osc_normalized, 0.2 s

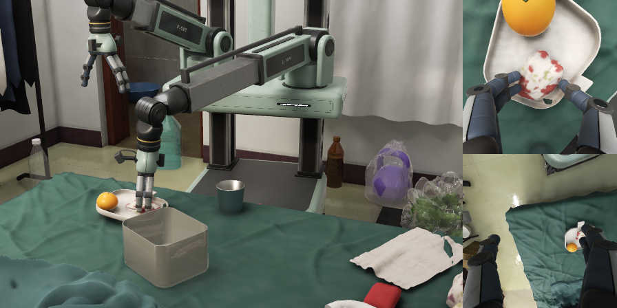R 454 -352 288, 0 0 -100, 26 97 0, 126, tips 0 -75 146, 12 74 147, -12 74 147. L 655 -159 35, -2 -12 -99, -96 -29 5, 60, tips 0 39 145, 12 -38 146, -12 -38 146. Camera 1955 406 647, -92 -23 -33, -25 97 0

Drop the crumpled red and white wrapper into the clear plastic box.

[0.000, 0.000, 0.000, 0.000, 0.000, 0.000, -1.00, 0.000, 0.000, 0.000, 0.000, 0.000, 0.000, 0.000, 0.000, 0.000, 0.002, 0.000, -0.015, 0.000, 0.000, 0.000, 0.04, 0.000, 0.000, 0.000, 0.000, 0.000, 0.000, 0.000, 0.000, 0.000]
